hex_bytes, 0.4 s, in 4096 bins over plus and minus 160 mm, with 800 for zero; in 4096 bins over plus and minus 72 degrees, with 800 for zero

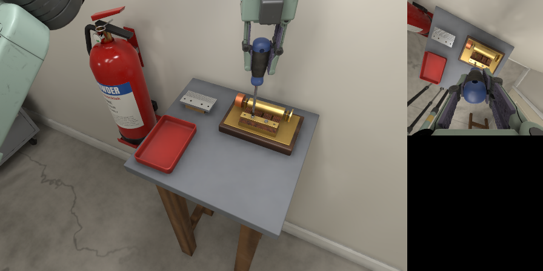R 92 322 439, 0 100 1, 100 0 -4, 31. Base. Camera 547, -4 78 62, 100 5 0

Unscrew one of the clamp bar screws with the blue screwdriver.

7F68117CB7FF7FC3E4D22800800800
